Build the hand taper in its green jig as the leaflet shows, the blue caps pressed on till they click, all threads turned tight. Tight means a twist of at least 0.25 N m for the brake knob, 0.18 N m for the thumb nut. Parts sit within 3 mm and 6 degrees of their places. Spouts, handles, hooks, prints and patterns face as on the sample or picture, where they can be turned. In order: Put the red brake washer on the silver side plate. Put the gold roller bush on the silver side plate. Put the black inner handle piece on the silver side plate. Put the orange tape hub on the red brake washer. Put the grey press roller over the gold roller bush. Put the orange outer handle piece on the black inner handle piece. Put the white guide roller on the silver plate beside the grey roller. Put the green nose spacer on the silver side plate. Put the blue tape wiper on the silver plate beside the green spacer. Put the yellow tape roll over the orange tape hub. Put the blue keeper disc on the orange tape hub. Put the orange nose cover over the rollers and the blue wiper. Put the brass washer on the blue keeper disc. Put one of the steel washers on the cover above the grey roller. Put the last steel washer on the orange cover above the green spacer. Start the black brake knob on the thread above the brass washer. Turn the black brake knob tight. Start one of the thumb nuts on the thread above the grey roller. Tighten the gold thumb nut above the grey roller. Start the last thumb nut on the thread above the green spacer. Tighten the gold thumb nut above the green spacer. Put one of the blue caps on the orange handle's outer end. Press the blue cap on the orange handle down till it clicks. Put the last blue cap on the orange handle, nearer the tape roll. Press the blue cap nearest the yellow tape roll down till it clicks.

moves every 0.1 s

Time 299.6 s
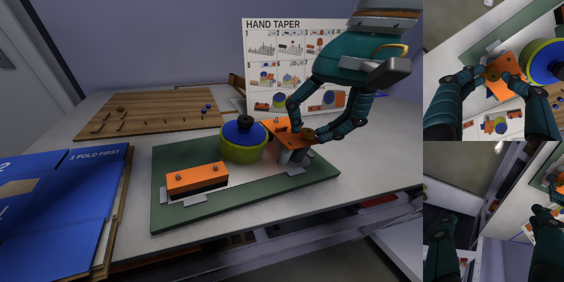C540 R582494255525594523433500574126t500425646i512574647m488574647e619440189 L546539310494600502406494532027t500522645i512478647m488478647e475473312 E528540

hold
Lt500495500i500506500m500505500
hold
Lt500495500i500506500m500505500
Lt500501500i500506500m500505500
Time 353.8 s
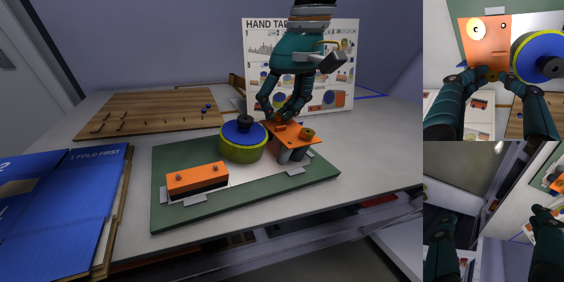C540 R582494255525594523433500574126t500425646i512574647m488574647e619439189 L536539326500600502402501482016t500517645i512484647m488484646e463466318 E528540

L500500501500497501500t500503500i500498500m500498500
L500500500500489501500t500503500i500497500m500496500
L500499500500478500500t500503500i500497500
L500499500501464499500i500497500
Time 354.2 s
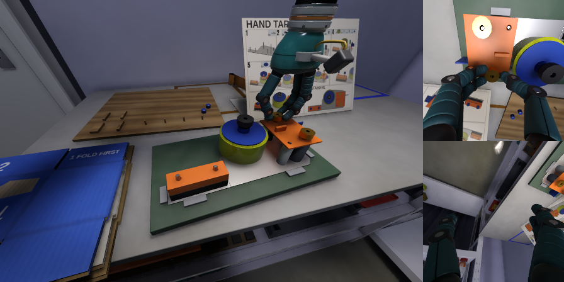C540 R582494255525594523433500574126t500425646i512574647m488574647e619439189 L536539326500600502406500465023t500521646i512481647m488480646e463466318 E528540

L500498500500453499500i500497500
L500499499500447500500t500501500i500499500
L500499499500444500500i500499500
L501499499500443500500m500499500
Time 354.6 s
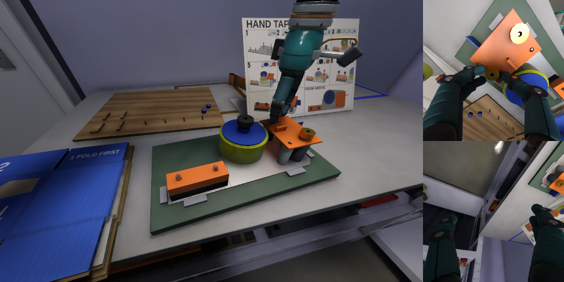C540 R582494255525594523433500574126t500425646i512574647m488574647e619439189 L536539326499600502456501410026t500522646i512479647m488479646e463466318 E528540

L501499500500443499500
L501500500500443499500
L500500500500443500500e501497500
L500500500500443500500
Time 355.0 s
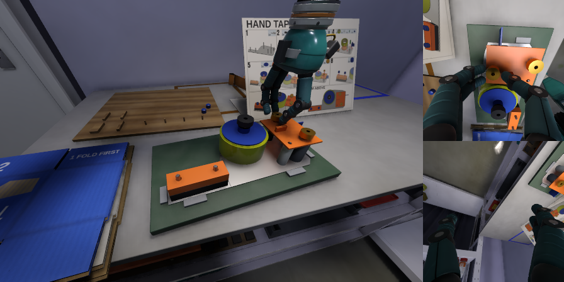C540 R582494255525594523433500574126t500425646i512574647m488574647e619439189 L536538326499600501539502408026t500522646i512479647m488479646e464466318 E528540

L501500500500443499500
L500500500500443499500
L500500500500443500500
L500500500500443500500
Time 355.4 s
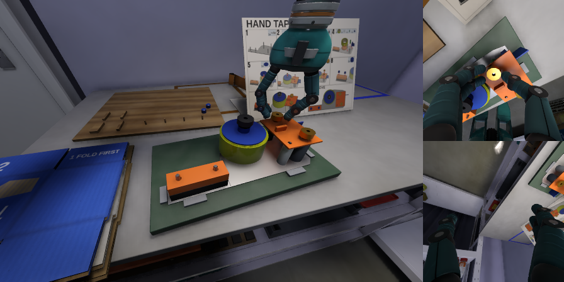C540 R582494255525594523433500574126t500425646i512574647m488574647e619439189 L536538326499600501595501468026t500522646i512479647m488479646e464465318 E528540

L500500500500444500500
L500500501500444499500
L500500501500443499500
L500500500500443500500
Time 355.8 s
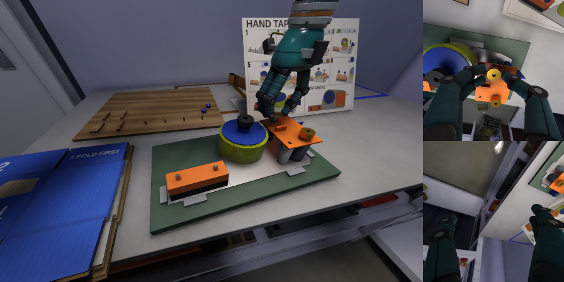C540 R582494255525594523433500574126t500425646i512574647m488574647e619439189 L537538326500600501587499550027t500522646i512479647m488479646e463465318 E528540

L500500500499443500500
L500500500500443499500
L499500501500443500500
L499500501500443500500
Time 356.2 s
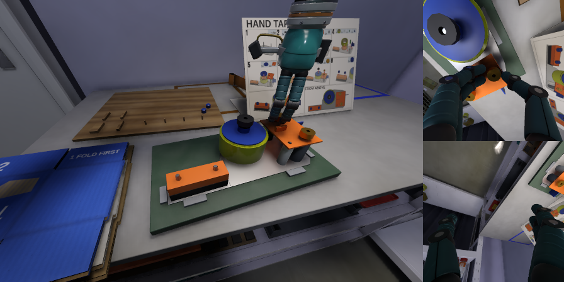C540 R582494255525594523433500574126t500425646i512574647m488574647e619439189 L536538326501600501520499598027t500522646i512479647m488479646e463465318 E528540

L500500500500443500500
L500501500500443499500e500496499
L499501500500443499500
L499501500500444500500
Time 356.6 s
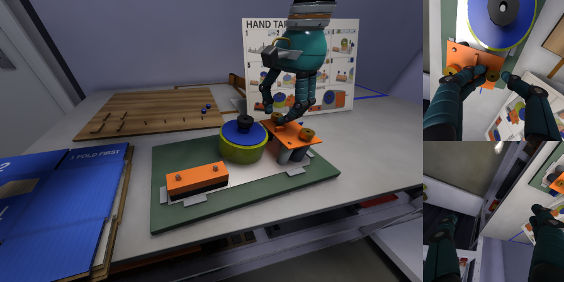C540 R582494255525594523433500574126t500425646i512574647m488574647e619439188 L536538327501600502440499580027t500522646i512479647m488479646e463464318 E528540

L499502499499446500500
L500501500500455500500
L500501500500467500500
L500501500500482500500
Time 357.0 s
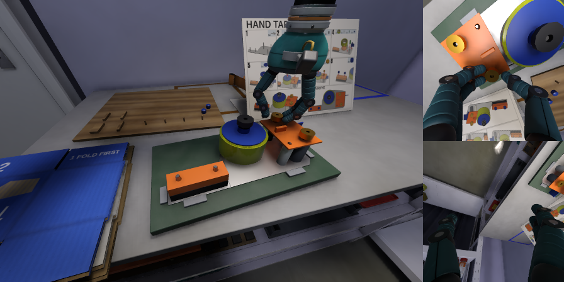C540 R585491249525594523433500574126t500425646i512574647m488574647e622437183 L539537320500600502403500526027t500522646i512479647m488479646e467461312 E528540

hold
hold
Lt500495500i500505500m500504500
Lm500505500
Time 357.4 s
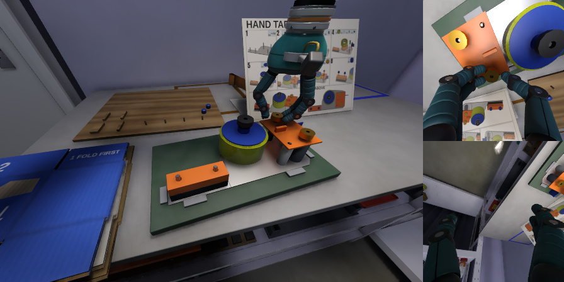C540 R585491249525594523433500574126t500425646i512574647m488574647e622437183 L539537321500600502402500520025t500521646i512479647m488479646e467461312 E528540

Lt500495500i500505500
Lt500495500i500506500m500499500
Lt500499499i500501499m500501499
Lt500487494i500510496m500511496
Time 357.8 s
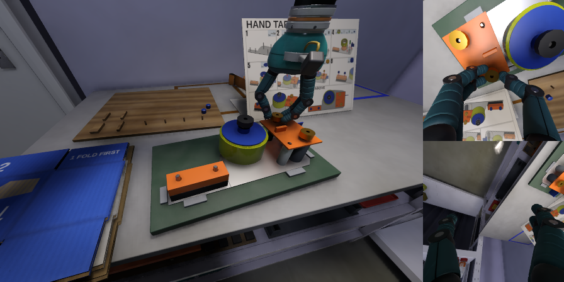C540 R585491249525594523433500574126t500425646i512574647m488574647e622437183 L539537321500600502402500521018t500517646i512483647m488481647e467461312 E528540

Lt500477489i500518492m500520493
Lt500477489i500519492m500520493
L500499500500502500500
L500499500500511500500t500478489
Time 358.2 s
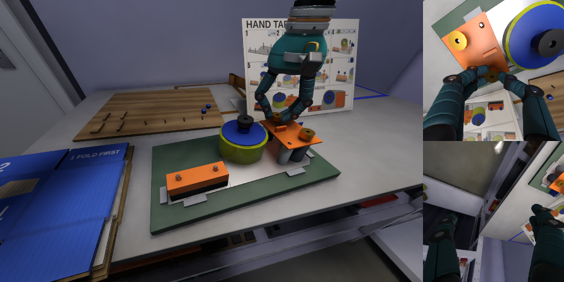C540 R585491249525594523433500574126t500425646i512574647m488574647e622437183 L539537320500600502402500522014t500515645i512485646m488483646e467461312 E528540

L500499500500523500500i500518492m500519492
L500499500500537500500t500477488i500519492m500520492
L500499500500548500500
L501499500500554500500t500476487i500520491m500521491
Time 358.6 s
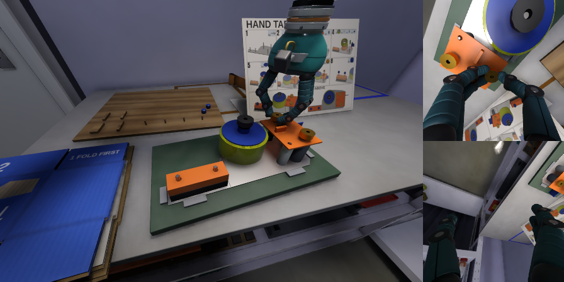C540 R582494255525594523433500574126t500425646i512574647m488574647e619440188 L536540327501600502432499574014t500515645i512485646m488483646e463464318 E528540

L501499500500556500500t500474486i500521491m500522491
L501499499500556501500t500472484i500522489m500523489
L501499499500557501500i500523489m500524489
L500499499500557500500t500469482i500524488m500526488
